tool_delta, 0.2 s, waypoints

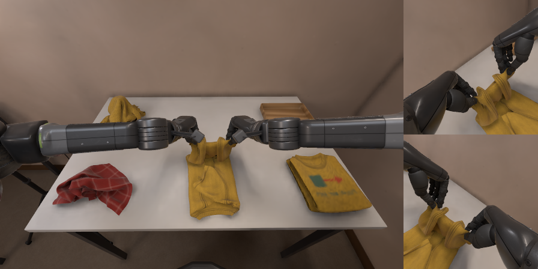R 100 443 404, -26 95 16, -26 -23 94, 0, tips 16 36 125, 21 51 126, 1 50 126, -12 47 122, -28 49 110. L -24 443 403, 26 95 16, -25 23 -94, 0, tips 16 -39 125, 22 -53 126, 3 -52 126, -13 -47 122, -27 -49 109. Base. Head 0 42. Camera 1348, 0 72 69, 100 0 0

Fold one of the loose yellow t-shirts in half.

R507467508497500499500t505543475i498475487m503488493r500501500l500500500 L507535509504500501500t506458475i496527486m502512493r500500500l500500500 E499500
